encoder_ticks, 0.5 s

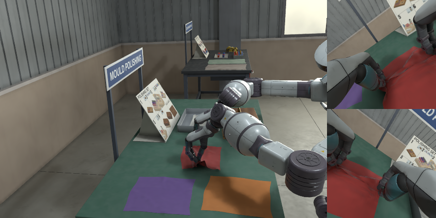R joints 120 30 -81 108 47 -88 75, 790 16 56, 7 0 -100, 100 0 7, 0, tips 20 51 152, 31 64 154, 6 63 154. L joints 114 53 -73 111 54 -78 57, 800 208 44, 3 0 -100, -100 0 -3, 0, tips 21 -50 154, 30 -68 154, 6 -60 154. Torso joints 290. Base. Camera 627 1549 733, 22 -92 -31, -98 -21 -6
3414,2394,1132,3279,2587,1050,2903,0,20,51,152,31,64,154,6,63,154,3347,2651,1213,3309,2663,1163,2700,0,21,-50,154,30,-68,154,6,-60,154,290,0,0,2048

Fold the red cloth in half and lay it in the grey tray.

3412,2395,1129,3286,2577,1049,2907,0,21,50,152,31,65,154,6,65,154,3341,2652,1212,3311,2655,1168,2704,0,23,-71,145,29,-57,149,6,-56,151,290,0,0,2048
